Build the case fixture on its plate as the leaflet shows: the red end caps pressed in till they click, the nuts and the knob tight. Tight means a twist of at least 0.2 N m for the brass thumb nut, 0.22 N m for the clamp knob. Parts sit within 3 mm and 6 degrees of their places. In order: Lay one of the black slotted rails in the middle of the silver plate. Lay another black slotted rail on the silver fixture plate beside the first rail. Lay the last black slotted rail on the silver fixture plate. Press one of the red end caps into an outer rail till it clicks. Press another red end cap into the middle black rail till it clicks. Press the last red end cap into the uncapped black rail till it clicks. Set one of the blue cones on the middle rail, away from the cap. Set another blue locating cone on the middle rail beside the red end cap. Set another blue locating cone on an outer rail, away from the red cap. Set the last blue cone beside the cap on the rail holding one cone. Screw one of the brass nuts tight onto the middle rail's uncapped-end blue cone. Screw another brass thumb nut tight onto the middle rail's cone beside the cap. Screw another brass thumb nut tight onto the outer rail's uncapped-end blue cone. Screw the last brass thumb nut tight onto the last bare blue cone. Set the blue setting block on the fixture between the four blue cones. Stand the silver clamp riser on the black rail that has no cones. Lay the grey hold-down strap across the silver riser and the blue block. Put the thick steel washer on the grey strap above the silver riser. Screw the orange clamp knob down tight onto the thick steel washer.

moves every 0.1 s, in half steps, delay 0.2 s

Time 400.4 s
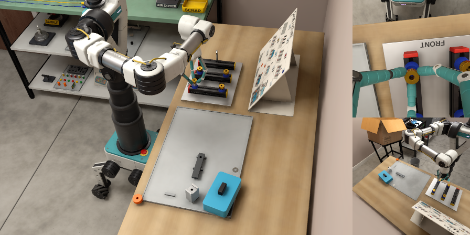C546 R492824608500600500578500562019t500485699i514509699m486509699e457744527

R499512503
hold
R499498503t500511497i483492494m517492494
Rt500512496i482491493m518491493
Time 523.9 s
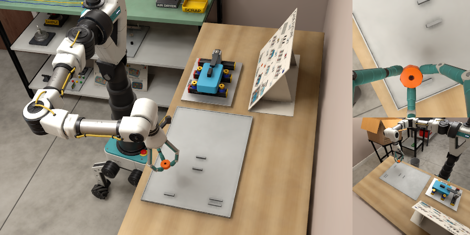C546 R464817491512599504540499408031t500478698i519511699m481512699e366751498

R571472613496460501500
R566476617496460501500
R561478619494462502500t500514496i479489492
R557480622496462501500e589496505
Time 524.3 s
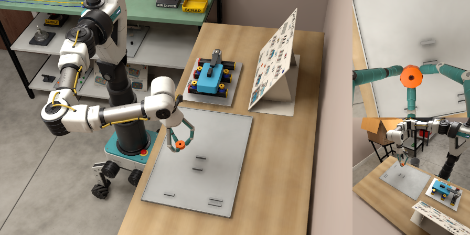C546 R478812510510599504561497421031t500478698i519511699m481512699e381751496

R554482623496462501500
R550484625496462501500
R546486626496462501500
R544488626496462501500
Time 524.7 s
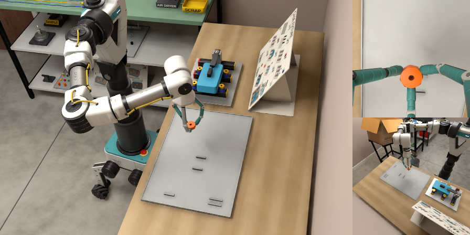C546 R488809531508600503578495438031t500478698i519511699m481511699e398751497

R543488629496462501500
R543490629498462501500
R541490630498462501500e599492542
R540492628498462501500
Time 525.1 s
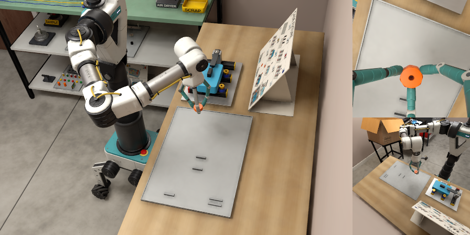C546 R496807553507600502590495457031t500478698i519511699m481511699e417751501

R539492628496462501500
R539492628496462501500
R539492630498462501500
R539494630498462501500
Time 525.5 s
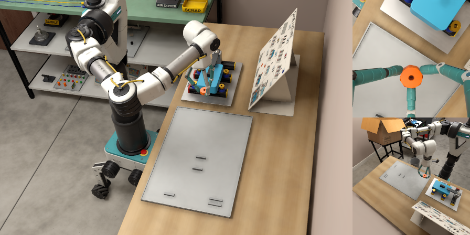C546 R503806575505600502598496480031t500478698i519511699m481511699e436749510

R537494631498462501500i480488493
R537496629498462501500
R535496630498462501500
R535498630498462501500
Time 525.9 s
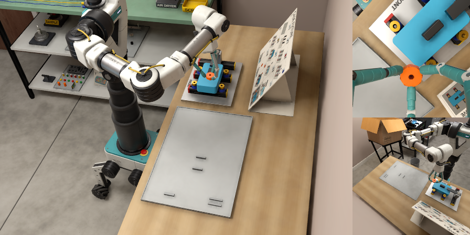C546 R510805598503600501600497503031t500478698i519511699m481511699e454748525

R535498630498462501500
R535500630498462501500
R535500630498462501500
R532500627500464500500
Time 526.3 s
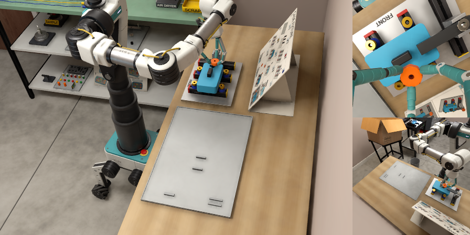C546 R517805620502600501596498526031t500478698i519511699m481511699e468747543

R530500617500466500500i481487492
R522500594500474500500
R517498566500480500500
R509498537
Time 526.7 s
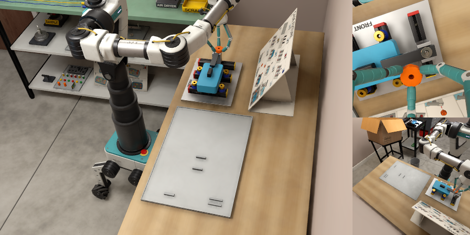C546 R523805641500600500588500547031t500478698i519511699m481511699e477745563

hold
hold
hold
hold
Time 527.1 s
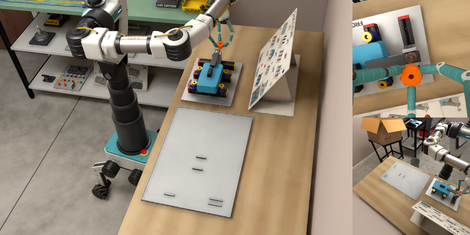C546 R524805648500600500585500552031t500478698i519511699m481511699e479745571

hold
R496500501
R496500499
hold
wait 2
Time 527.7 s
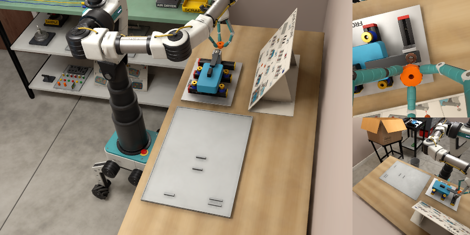C546 R524806648500600500585500552031t500478698i519511699m481511699e479745571

hold
R497500503
R494502506
R492504507497500499500
R490506508
R490506508
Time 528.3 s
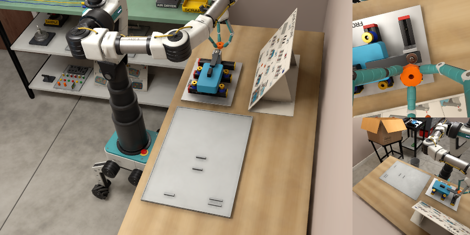C546 R524806648500600500585500552031t500478698i519511699m481511699e479745571

R490506508
R490506508499500498500
R490506508
R488506508
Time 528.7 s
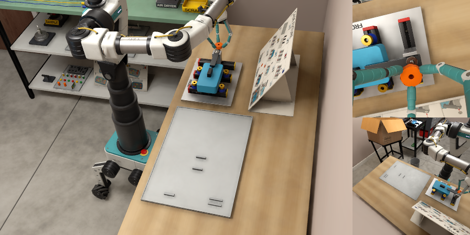C546 R522807648501600499585500552031t500478698i519511699m481511699e479745571

R490506508
R492506507
R493508505
R497510503t500514497i479488492m520487492
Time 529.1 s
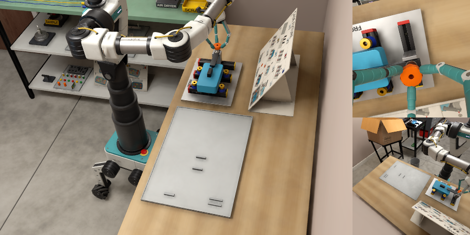C546 R521809649502600499585499552031t500478698i519511699m481511699e479746571

R499512503
R499512503
R499512503
R499498503
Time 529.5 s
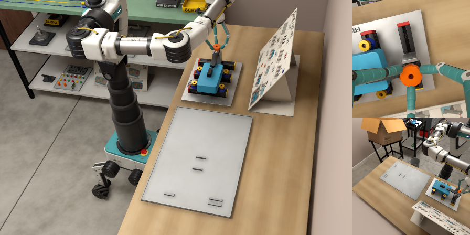C546 R520810650502600499585499552031t500477699i519511699m481511699e479747571

hold
hold
hold
hold
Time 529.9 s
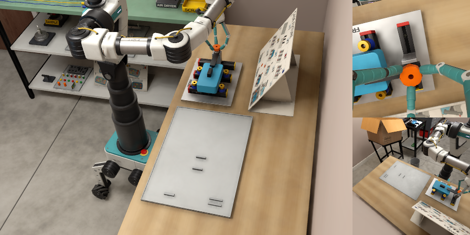C546 R520811650501600499585499552031t500478699i519511698m481511699e480747571

hold
R498488501
R500476500i481488493
R505468496
R511464494500500500500
R518468490501500502500t500517495i479490493m518490494
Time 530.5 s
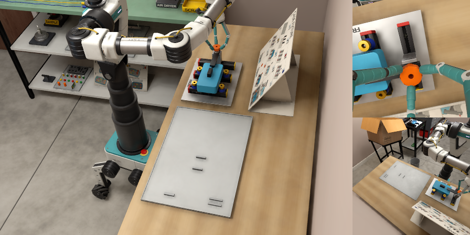C546 R520810650501600499585499552031t500477699i519511699m481511699e479747571

R519488487t500492503i510508505m487508506
R516498490t500490504i511509506m487509507
hold
hold
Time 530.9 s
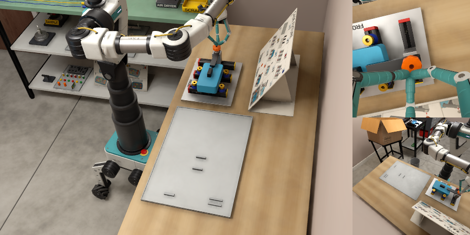C546 R523806648500600499585500552002t500490696i506503695m495502694e479744571

hold
Rt500496500i504502500m497502500
Rt500491500i508505500m492505500
Rt500489500i510506500m490506500
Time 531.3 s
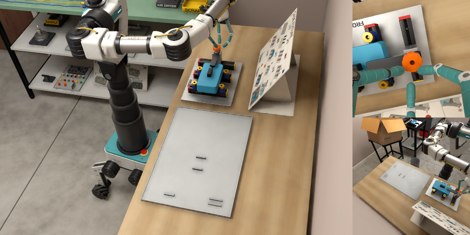C546 R524806647500600500585500552025t500481700i516510700m483509700e479744571

Rt500492500
hold
hold
R497498503500498500500
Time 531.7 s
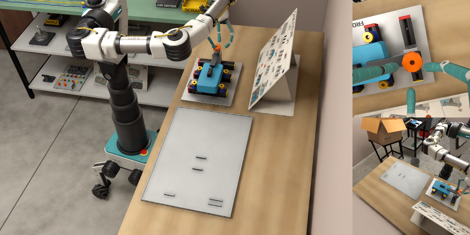C546 R524806647500600500585500552048t500469700i526516700m473515700e479744571

R490500508500494500500
R483502512500492500500
R478508516500490500500
R480512515500490500500
R487518511
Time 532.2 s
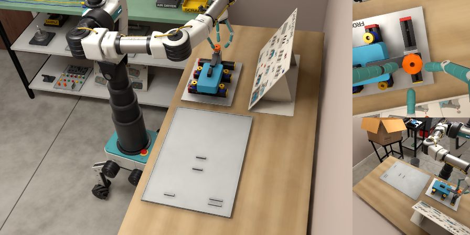C546 R523806648500600500584500555050t500469700i527516700m473515700e479745571

R494522506
R497524503
R497520503
hold
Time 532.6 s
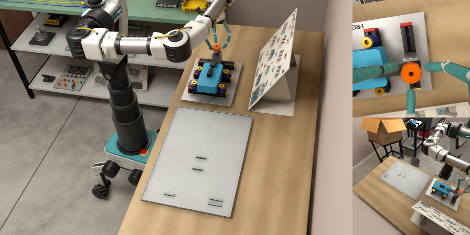C546 R520809650500600500581500558050t500469700i527516700m473515700e480746571

R499504503
hold
hold
hold
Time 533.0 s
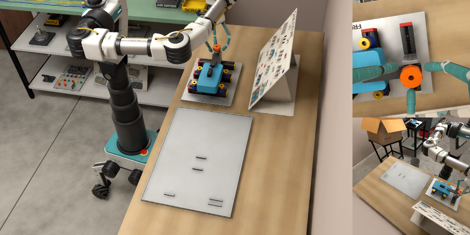C546 R520812650500600500581500558050t500469700i527516700m473515700e480748571

R498498501500502500500t500504500i496498500m504498500
R498498501500504500500t500510500i491495500m509495500
R499498503500508500500t500508500i494496500m506497500
R499498503500516500500t500505499i493496498m507496498
R499498503500550500500t500509497i487492495m513493495
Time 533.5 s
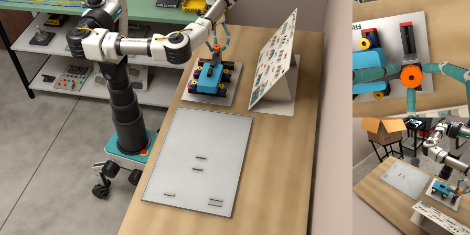C546 R520812650500600500582500557037t500476700i521513700m479512700e479748571

R499498503500588500500t500514495i481489493m518489493
R499498503500616500500i481491494
R499498503500626500500
R499498503500630500500t500510498i485493496m513491496
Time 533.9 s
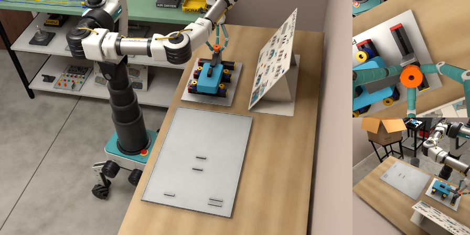C546 R520812650500600500597500525032t500478699i520511699m481511699e479748571

R499498503500630500500
R499498503500630500500i486493496m513491496
R499498503500630500500t500510497e500510500
R499498503499630498500
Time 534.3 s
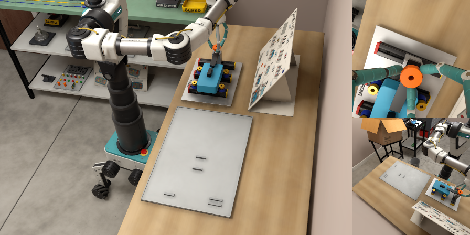C546 R520812650500600500586500450032t500478699i520511699m481511699e479748571

R499498503499630498500
R499498503499630498500
R499498503500630500500
R499498503500630500500
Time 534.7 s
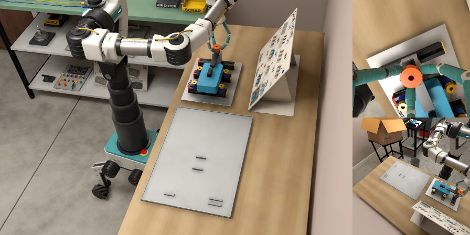C546 R520812650500600500525500403032t500478699i520511699m481511699e479749571

R499498503500630500500
R499498503500630500500i485494495
R499498503500630500500
R498498501500630500500e501512502
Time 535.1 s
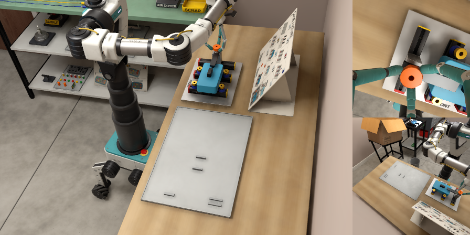C546 R520812650500600500449500414032t500478699i520511699m481511699e480749571

R499498503500630500500
R499498503500630500500
R499498503500630500500
R499498503500630500500
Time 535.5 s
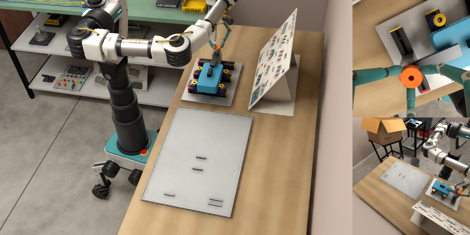C546 R520812650500600500403500476032t500478699i519512699m480511699e480751571

R499498503500630500500
R499498503500630500500
R499498503500630500500
R499498503498630501500
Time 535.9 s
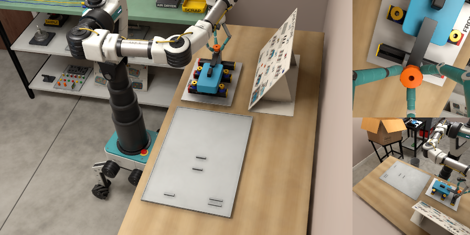C546 R520812650500600500415500553032t500478699i519512699m480511699e480752571

R499498503500630500500e499516503
R499498503500630500500
R499498503500622500500
R499498503500586500500
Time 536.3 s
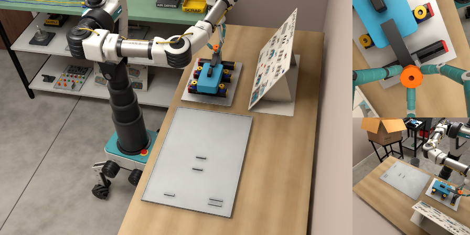C546 R520812650500600500478500597032t500478699i519512699m481511699e480753572

R499498503500544500500
hold
hold
hold
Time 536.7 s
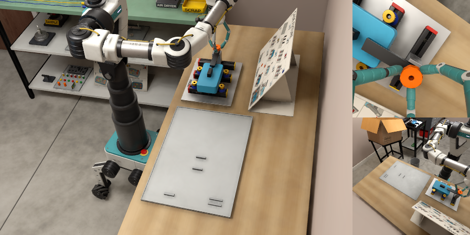C546 R520812650500600500525500597032t500478699i519512699m481511699e479755572

R499498503498498501500t500507498i490494497m510493497
R499498503498488501500t500502499i496498499m503498499
R499498503500448500500t500499500i501500500m499500500
R499498503500402500500t500499500i501501500m499501500
R498498501500372500500t500499500i502501500m499502500
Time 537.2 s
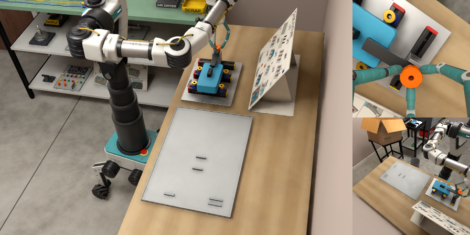C546 R520812650500600500521500598033t500477699i519512699m480510699e479754572

R499498503500360500500t500498500i502501500m499502500
R499498503500358500500t500498500i502500500m499502500
R499500503500358500500i502501500m498502500
R499500503500358500500t500498500i502500500
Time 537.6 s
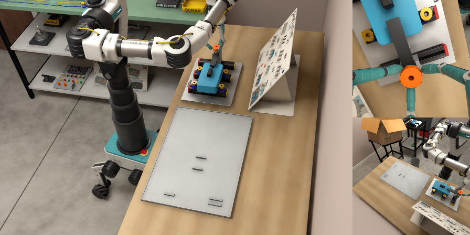C546 R520812650500600500448500586038t500475699i522514699m478512699e479753572

R499498503500358500500
R499498503500358500500t500499501i501500500
R498498501499358498500t500499501
R499498503499356498500e499502496
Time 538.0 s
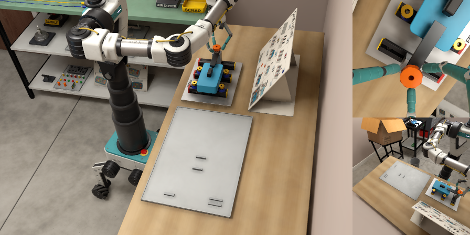C546 R520812650500600500401500516042t500473699i524514699m476514699e479751572

R499498503500356500500
R499498503500358500500
R499498503500358500500
R499498503500358500500
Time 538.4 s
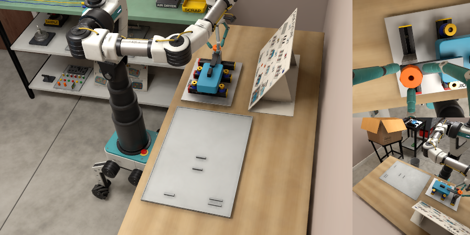C546 R520812650500600500424500434043t500472700i524514699m476514699e479751571

R498498501500358500500
R499500503500358500500
R498498501500358500500
R499498503500358500500
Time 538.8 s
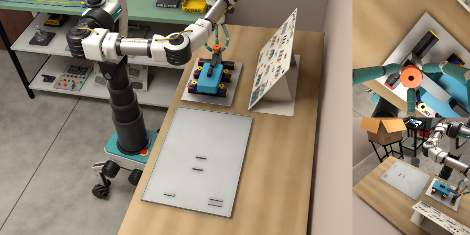C546 R520812650500600500501500400043t500472700i524514699m476514699e479749571

R499498503500358500500
R499500503500356500500
R499498503500356500500
R499498503500358500500
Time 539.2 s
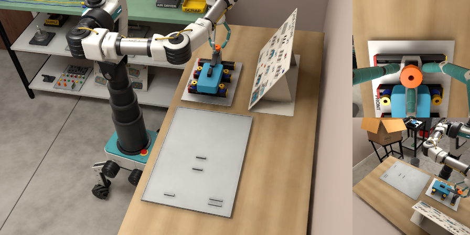C546 R520812650500600500577500436043t500472700i524514699m476514699e479748571

R499498503500358500500
R499498503500358500500e500506500
R498498501500366500500
R498500501500406500500
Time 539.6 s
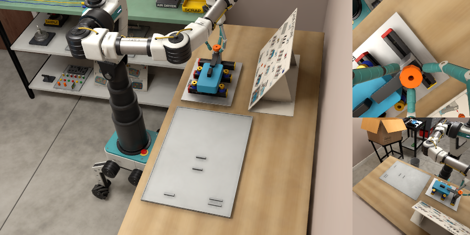C546 R520812650500600500598500518043t500472700i524514699m476514699e479747571

R499498503500452500500
hold
hold
hold
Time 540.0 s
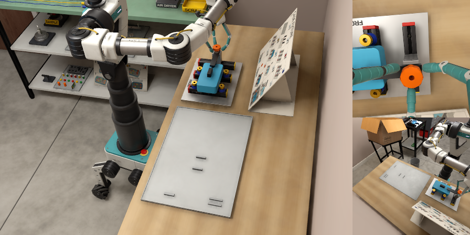C546 R520812650500600500577500564043t500472700i524514699m476514699e479748571

R499498503497502499500t500503500i498499500m502499500
R499500503497506499500t500506500i496498500m504498500
R499500503500508500500
R499500503500516500500t500506500i496498500m504498500
R498498501500550500500t500502499i500499500m500499500
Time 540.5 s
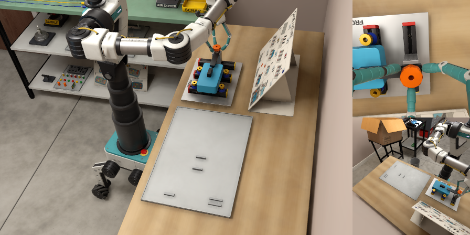C546 R520812650500600500577500564039t500475700i522513699m478513699e479748571

R499498503500590500500t500507498i492495498m508495498
R499498503500618500500t500513495i483491494m515490494
R499500503500628500500i483493495m514491495
R499498503500632500500t500512497
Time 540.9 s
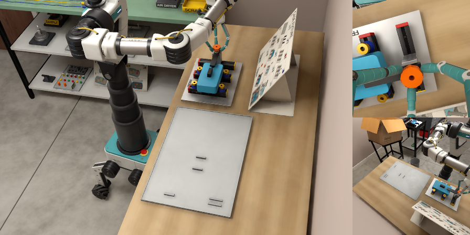C546 R520812650500600500591500541034t500477699i522511700m480512699e479748571

R499498503500632500500i483494495
R501498502499632498500m514491495
R501498502499632498500i483493494
R501498502499632498500t500512496i482493494m515491495e500510500
